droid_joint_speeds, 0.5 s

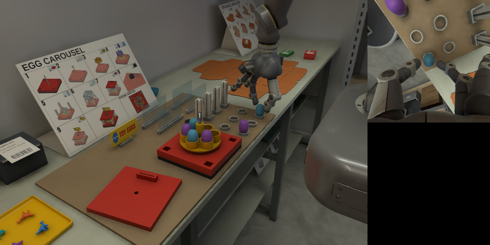R joints 51 44 6 104 -16 35 -20, 445 -392 866, 3 -2 -100, 87 -48 4, 37, tips 0 -31 176, 30 123 159, 0 29 178, -30 125 157. Torso joints 820. Base. Camera 87 510 1314, 53 -70 -48, -81 -59 -4

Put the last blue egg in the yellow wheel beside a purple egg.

[-0.01, 0.06, -0.01, -0.02, 0.01, -0.05, 0.02, 0.75, 0.000, 0.000, 0.000, 0.000, 0.000, 0.000, 0.000, 0.000, 0.000, 0.000, 0.000, 0.000, 0.000, 0.000, 0.000, 0.000]
